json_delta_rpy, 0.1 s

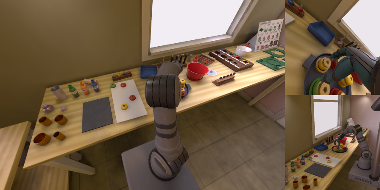R 485 -229 101, 0 -1 -100, 91 -41 1, 59, tips 13 3 104, 20 75 105, 5 75 105. Base. Camera 12 130 613, 61 -24 -76, -36 -93 0

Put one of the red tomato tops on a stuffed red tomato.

{"arm": {"position": {"x": 0.1, "y": 22.7, "z": -0.2}, "rotation": {"roll": 0.0, "pitch": 0.2, "yaw": 3.2}}}
